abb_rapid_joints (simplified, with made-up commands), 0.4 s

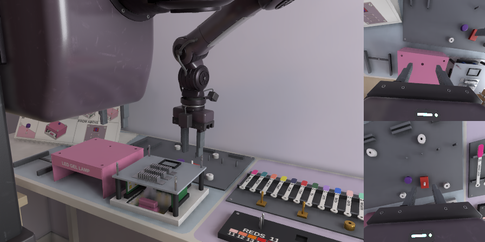R joints 97 2 -121 82 -60 10 -4, 474 16 61, 0 0 -100, -9 -100 0, 40. L joints 112 52 -122 131 -71 1 -9, 355 200 143, 0 0 -100, 11 -99 0, 61. Torso joints 741. Base. Camera -236 -415 375, 81 53 -27, 55 -83 1
T_ROB_R: MoveAbsJ [96.5,2.5,-121.0,81.9,-60.1,10.4,-4.2], v10, fine, tool0;
T_ROB_R: g_MoveTo 40.0;
T_ROB_L: MoveAbsJ [112.2,52.3,-121.7,130.5,-70.9,1.3,-9.1], v10, fine, tool0;
T_ROB_L: g_MoveTo 61.0;
Set_torso [740.7];
Set_base [0.0,0.0,0.0];

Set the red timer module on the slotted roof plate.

T_ROB_R: MoveAbsJ [93.9,1.5,-122.3,79.7,-58.5,9.0,-4.9], v60, fine, tool0;
T_ROB_L: MoveAbsJ [112.1,52.3,-121.7,130.4,-70.8,1.3,-9.2], v10, fine, tool0;
Set_base [-0.1,-0.1,0.0];
